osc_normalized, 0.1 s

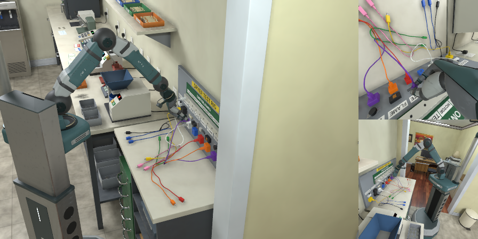R 526 -374 1046, 14 -80 -59, 50 57 -65, 1, tips 14 36 124, 16 58 126, 7 45 62. Base. Camera -946 -1194 2007, 75 44 -50, 50 -86 0

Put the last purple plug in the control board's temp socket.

[0.046, -0.012, 0.023, -0.005, 0.031, 0.056, 1.00, 0.001, -0.013, 0.006, -0.003, 0.017, 0.010, 0.000, 0.000, 0.000, 0.000, 0.000, 0.000]
